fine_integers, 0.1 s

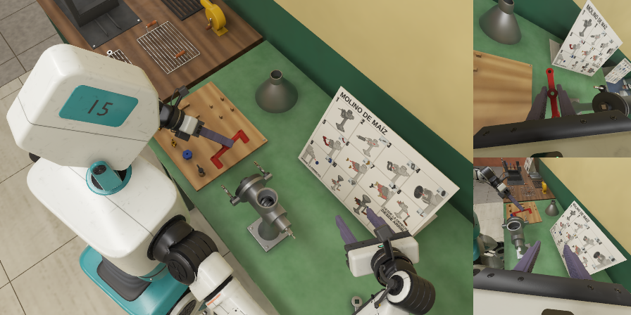R 341 -467 1157, 49 59 -64, 77 -64 0, 60. L 407 -15 958, 41 -64 -66, -14 -75 64, 26. Base. Camera -42 -536 2096, 33 36 -88, 62 -78 -9
34101,-46741,115698,-23173,-10834,-10808,6000,40683,-1545,95751,23554,160,5755,2554,0,0,0

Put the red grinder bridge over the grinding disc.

34091,-46751,115671,-23189,-10835,-10803,6000,39326,-2260,96854,21306,757,4809,46,-1,-1,-1
